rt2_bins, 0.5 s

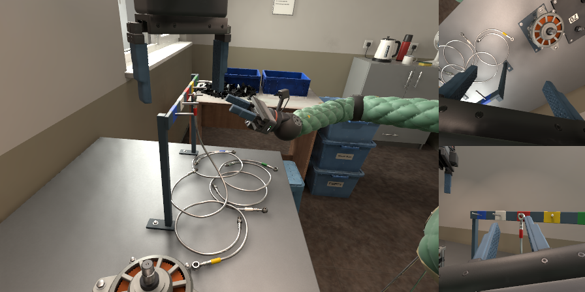R 626 321 266, 28 87 41, 88 -40 24, 42. L 456 565 381, 0 0 -100, 0 100 0, 110. Camera 143 743 479, 69 -55 -47, -60 -80 5

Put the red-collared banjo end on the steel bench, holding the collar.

0 138 151 107 171 152 102 157 128 128 128 128 128 128 0
